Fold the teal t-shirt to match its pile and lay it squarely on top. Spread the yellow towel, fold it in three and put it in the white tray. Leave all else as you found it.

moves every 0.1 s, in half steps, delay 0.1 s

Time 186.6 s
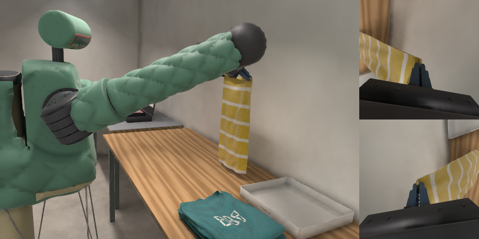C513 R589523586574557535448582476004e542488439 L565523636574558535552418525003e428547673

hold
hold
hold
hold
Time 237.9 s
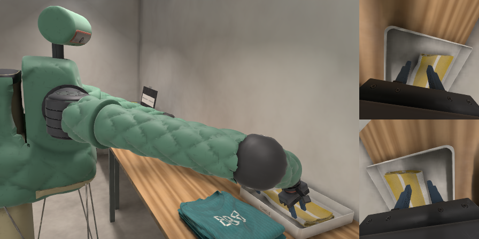C513 R627647490541589519419545462041e540549380 L605647537541589519581455538041e484587607

R487424494498498504500e498476496 L484424498498500502500e510472499
R483424490498498504512e495478493 L480424498498500504513e510472499
R480422488498500504500 L476422503497500506500e506472503
R480424486497500506512 L471424508497498506512e503474508
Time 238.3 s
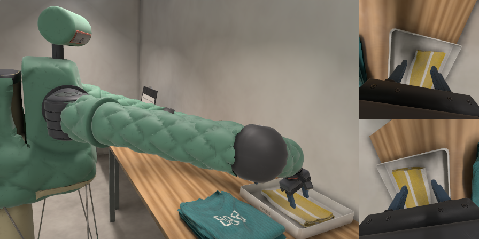C513 R625633488539590518419543461061e538542376 L602633537539590519581457539061e484580610

R478424487497500506500 L465424512497498506500e500474514
R476426485497500506510 L460426515497500506510e498478516
R476434483497500506500 L458434519497500506500e494482519
R476440487497500506505 L460440519497500506505e494478519
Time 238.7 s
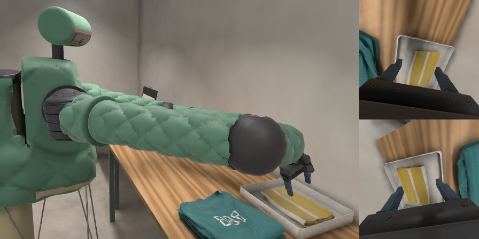C513 R621616485535592517417538460085e534536371 L595616539535592516583462540085e483574616

R480454488 L468456518e495488513
R485468492498500502500 L475470513498500504500e497496506
R491482495498500502500 L485484506
L494492503
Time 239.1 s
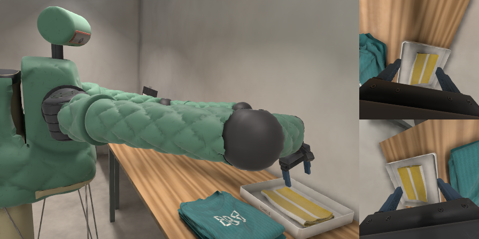C513 R617606482532594515416535460090e532533367 L588606542531594515584465541090e481570622

L498496502
hold
R494496503 L494496503
R482492504 L483494508
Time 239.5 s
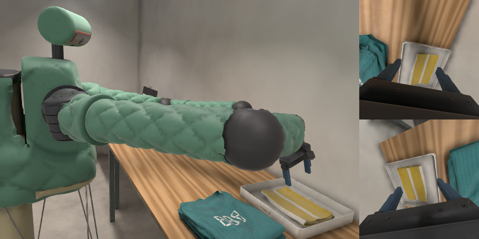C513 R617606482531594515415534459090e532533367 L588605542531594515585466541090e480570622

R470488506498500502503 L468492518500500502503
R457484509 L451492528498500502500
R443482515498500504505 L436490536498500504505
R433480516497500504500 L425490543497500504500
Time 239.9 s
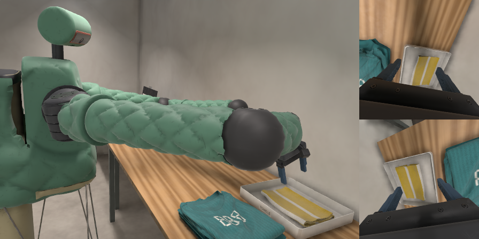C513 R611604483530594514415533459093e531532366 L582604546530594514585467541091e477570627

R427478515497500506500 L421488544497500506500
R425478515499500506500e503494506 L417490546497500506500
R427478515499500506504e503490506 L417488546499500506504
R426478517497500506500e505488509 L415488549499500506500
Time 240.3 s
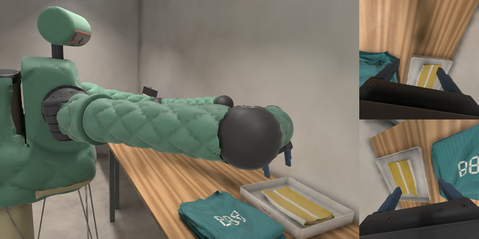C513 R597600486527596513414530459095e530531364 L565603555527596512586471541095e466572640

R426478517497500506500 L417488546497500506500e448504551
R426476517497500506500 L417488548497500506500e446498551
R426478517497500506504 L417488546497500506504
R426480517497500506500 L417488546497500506500
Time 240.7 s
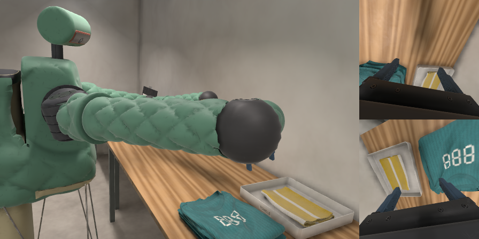C513 R583596489523597511413526458099e529528364 L550601564524597511587474542099e453572653

R426478517497500506500 L415488549497500506500
R426476517497500506500 L415488549497500506500
R428478517499500506505 L419490546499500506504
R426478517499500506500e510486519 L417488546499500508500
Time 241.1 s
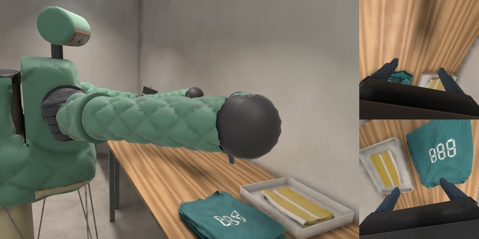C513 R565592493519598508412520458103e529527365 L530598576520598508588479542103e439572664

R427478515497500506500e510480519 L419488546497500506500
R431480514 L423488544497500506500
R439482515497500504500 L430492539
R455484512498500504500 L447492531498500504500
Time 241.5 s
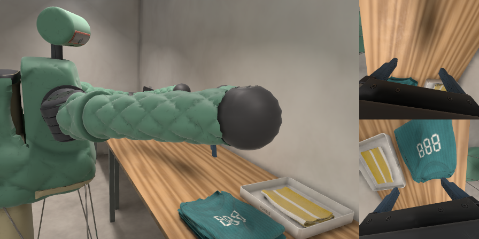C513 R550587496515599507411517458108e530523367 L512597585515599507589483543107e422571673

R468490506498500504500 L464494520
R482494502 L481496510
L492496503500500502500
hold
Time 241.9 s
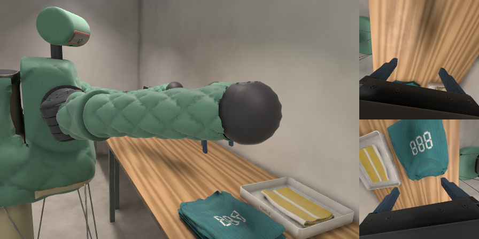C513 R543586498513599506410514458108e531522369 L504596590514599506589485543107e414570677

hold
R496496500
hold
hold
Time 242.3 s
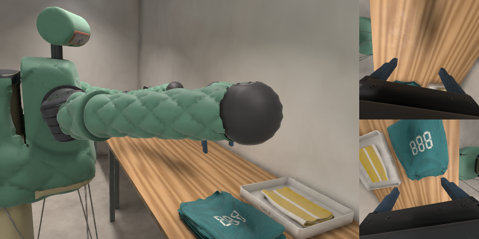C513 R543586498512599506410514458108e531522369 L504595590513599506589486543107e414570677

R496498500
R496498500
hold
hold
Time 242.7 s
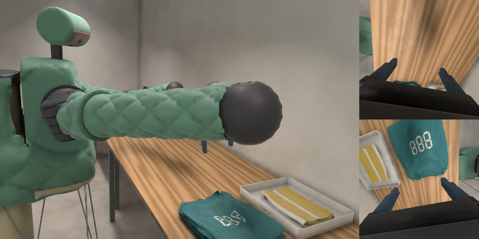C513 R542586498512599506410514458108e531522369 L504595590513599506589486543107e414570677

hold
hold
hold
hold
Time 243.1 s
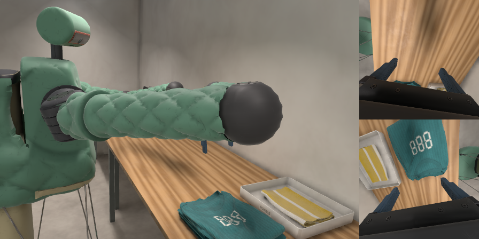C513 R542586498512599506410514458108e531522369 L504595590513599506589486543107e414570677

done
